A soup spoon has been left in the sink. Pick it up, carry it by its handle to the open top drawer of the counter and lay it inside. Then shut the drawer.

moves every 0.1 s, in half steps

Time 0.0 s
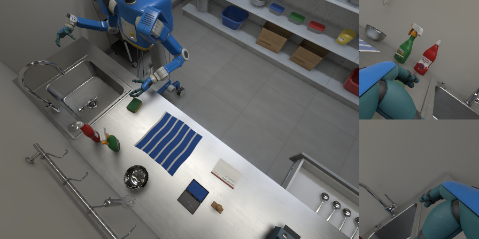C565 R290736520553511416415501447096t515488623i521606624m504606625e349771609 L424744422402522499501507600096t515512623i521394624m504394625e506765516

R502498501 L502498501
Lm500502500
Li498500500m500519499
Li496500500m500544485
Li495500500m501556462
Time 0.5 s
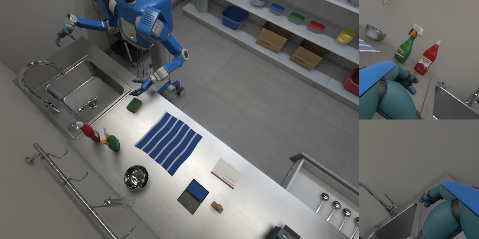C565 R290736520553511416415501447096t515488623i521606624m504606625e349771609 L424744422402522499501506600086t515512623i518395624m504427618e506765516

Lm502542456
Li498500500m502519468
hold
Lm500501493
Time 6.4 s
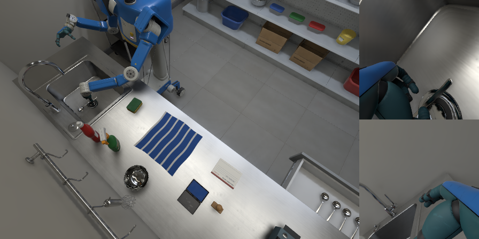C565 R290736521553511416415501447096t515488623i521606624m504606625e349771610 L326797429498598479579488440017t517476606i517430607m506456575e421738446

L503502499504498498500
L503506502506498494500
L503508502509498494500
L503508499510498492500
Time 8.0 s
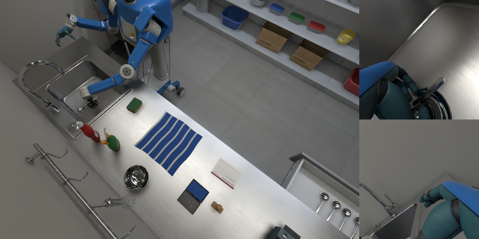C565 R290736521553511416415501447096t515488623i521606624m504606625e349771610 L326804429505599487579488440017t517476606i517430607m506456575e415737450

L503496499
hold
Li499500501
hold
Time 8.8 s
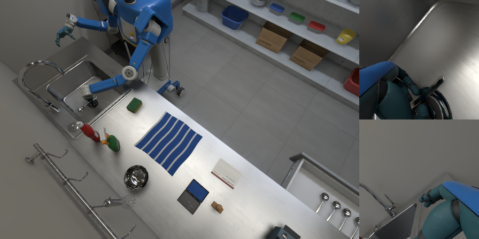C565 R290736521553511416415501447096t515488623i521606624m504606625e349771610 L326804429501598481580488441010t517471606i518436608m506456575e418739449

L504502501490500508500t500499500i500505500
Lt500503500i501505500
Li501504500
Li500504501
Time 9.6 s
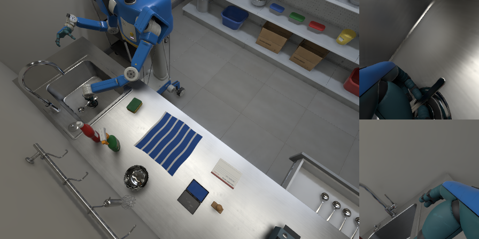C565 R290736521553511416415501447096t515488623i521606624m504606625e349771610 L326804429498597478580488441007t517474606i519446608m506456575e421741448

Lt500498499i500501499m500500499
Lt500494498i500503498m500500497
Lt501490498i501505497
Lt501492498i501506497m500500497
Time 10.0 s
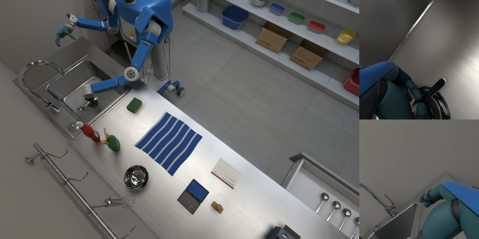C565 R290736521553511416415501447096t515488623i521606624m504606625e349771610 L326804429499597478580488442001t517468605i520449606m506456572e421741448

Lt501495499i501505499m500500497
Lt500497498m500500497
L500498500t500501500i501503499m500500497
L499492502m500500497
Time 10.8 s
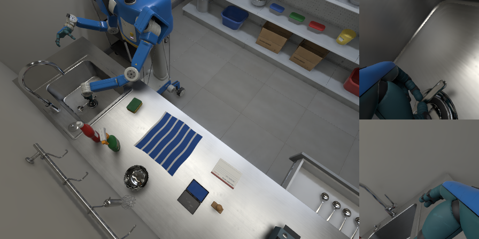C565 R290736521553511416415501447096t515488623i521606624m504606625e349771610 L326798429499597478580488442000t518467607i519449607m507456568e422739447

L502474501t500497497i501504498
Lt500496497i501505498
Li501505497m500500499
hold
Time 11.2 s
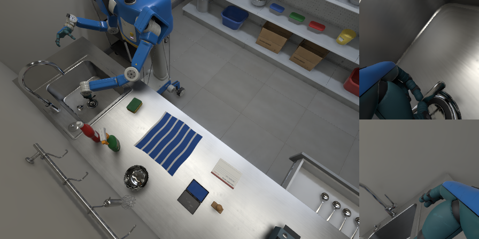C565 R290736521553511416415501447096t515488623i521606624m504606625e349771610 L326797429499597478580488442000t518467607i520450607m507456568e422738446

Lt500495496i501506497m500500498
L503492499
L503482499t499494495i500507496m500499498
L503474499
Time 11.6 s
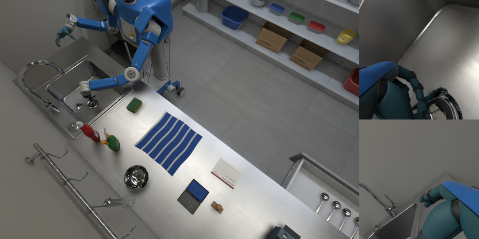C565 R290736521553511416415501447096t515488623i521606624m504606625e349771610 L326795429499597478580488442000t518466607i522452606m507456566e423738445

L504472501t500493495m500499498
L504476501
L503478499
L502482501
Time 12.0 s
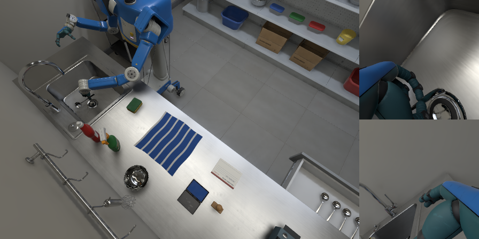C565 R290736521553511416415501447096t515488623i521606624m504606625e349771610 L326790429499597478580488441000t517465606i522452606m507455564e423737444

hold
hold
hold
L503488499
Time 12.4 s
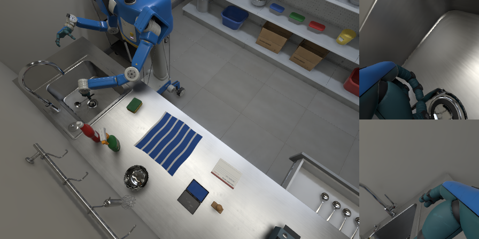C565 R290736521553511416415501447096t515488623i521606624m504606625e349771610 L326790429499597478580488442000t517465606i522452606m507455564e423736444

L503478499
L503464499497504501500
L503454502493506503500i499505497m500500499
L506440502489510502500
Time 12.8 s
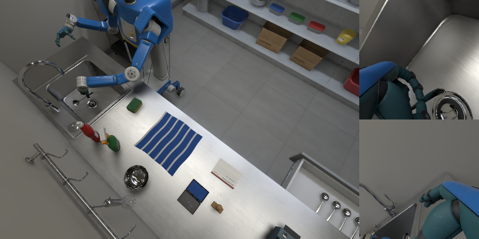C565 R290736521553511416415501447096t515488623i521606624m504606625e349771610 L326783429497597475579487440000t517465606i522452606m507455564e424734442

L509428504486514503500
L517420504482520502500
L523416505482522502500
L533418505479522503500e528464473
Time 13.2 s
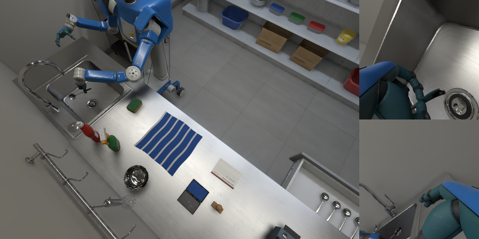C565 R290736521553511416415501447096t515488623i521606624m504606625e349771610 L329767429491593464570480432000t517465606i522452606m507455563e428729438

L540420505479522503500t502494495i499505498e536464471
L552426505479522503500
L559428505479522503500
L569430507482522502500
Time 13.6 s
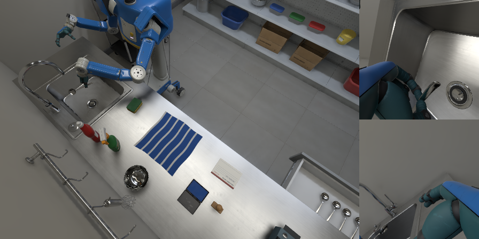C565 R290736521553511416415501447096t515488623i521606624m504606625e349771610 L339752430482586452559470425000t518464605i520451607m507455563e437723432

L574436508483520501500
L579442507484518502500
L582446506487514501500
R505496503 L587450506489512502500
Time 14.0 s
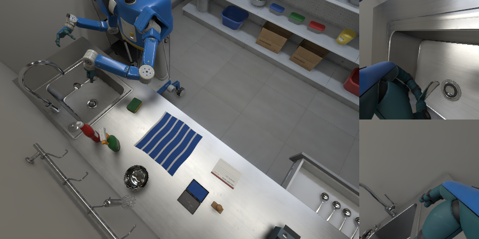C565 R290736521553511416415501447096t515488623i521606624m504606625e349771610 L355740431475580445551463422000t518464605i520451608m507455563e451718429

R507492504 L588452508490512501500
R511488509 L589456506490510501500
R513486513 L589458506493508500500
R515484517 L591462507493508500500t501495497i501507495
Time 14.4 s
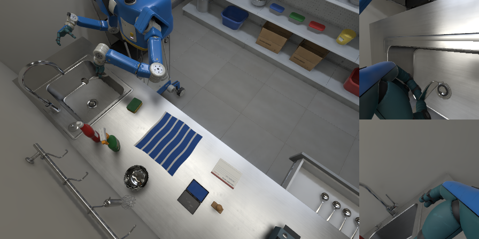C565 R292734522553511416415501447096t515488623i521606624m504606625e350771611 L372732432470576442546458422000t518464605i520451608m507455563e467713428

R517484518 L589464506494508501500
R518482519 L580468505496506499500
R518482519 L570474506
R515484517 L556480506498502499500
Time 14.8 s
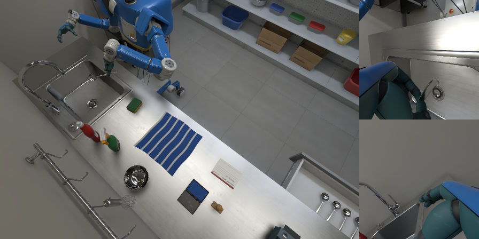C565 R295731526553511416415501447096t515488623i521606624m504606625e352771614 L388726433468574441543455421000t518464605i519450608m507455563e484707431

R512486515 L543484504
R510488511 L529486503497502501500
R507492507 L521490501
R504494505 L512494500500500500500
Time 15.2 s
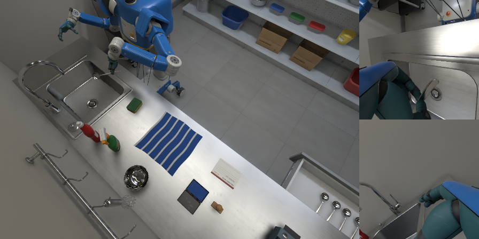C565 R297729528553511416415501447096t515488623i521606624m504606625e353770616 L393724433467573440542454422000t518464605i519450608m507455563e491704434

hold
hold
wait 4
R503496502
hold
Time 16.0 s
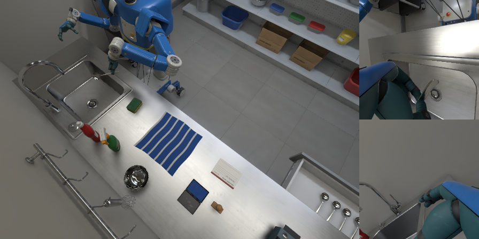C565 R297729528553511416415501447096t515488623i521606624m504606625e353770616 L393724433467573440542455421000t518464605i519450608m507455563e492704434

R502496504
hold
hold
Lt501496497i502508494
B500501500
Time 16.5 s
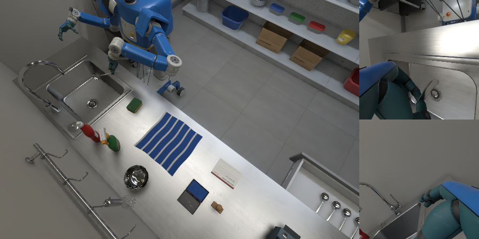C565 R297729528553511416415501447096t515488623i521606624m504606625e353770616 L393724433467573440542455421000t518464605i519450608m507455563e492704434

B499504501
B498509502
B498514502
L508498498 B497519503
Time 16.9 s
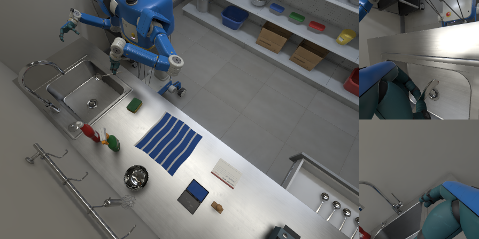C565 R300729526553510416415501447096t515488623i521606624m504606625e356770614 L397724431468573440542454422000t518464605i519450608m507455563e495704433

B496524504
B496529504
B495533505
B494537506
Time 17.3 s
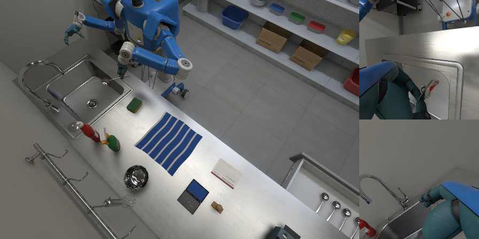C565 R313729516554511417416501445096t515488623i521606624m504606625e366770606 L411724423469573440544455422000t518464605i519450608m507455563e508704427

B493540506
Lt500496498 B493544507
B492548508
B492553508
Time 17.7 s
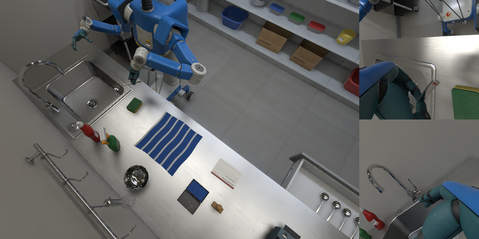C565 R331729503556510418418501443096t515488623i521606624m504606625e381770594 L431724412470573439545454423000t518464605i519451608m507455563e528704418

B491556509
B490558509
B490561510
B490563510
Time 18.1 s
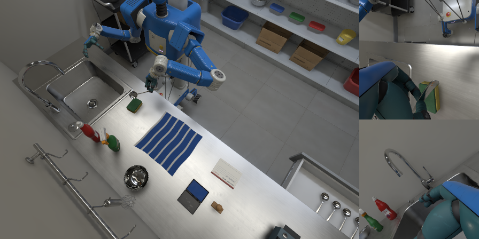C565 R356729485559511420419501441096t515488623i521606624m504606625e403770579 L459724398472573438548455425000t518464605i519451608m507455563e554704407

B489565510
B489567511
B489570511
B488571511
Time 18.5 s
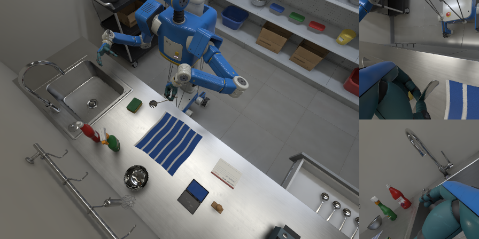C565 R384729467561511422421501438096t515488623i521606624m504606625e428770562 L490724383474573437550455426000t518464605i519451608m507455563e584704396

B488573512
Li502509493 B488573512
B488573512
B487573512
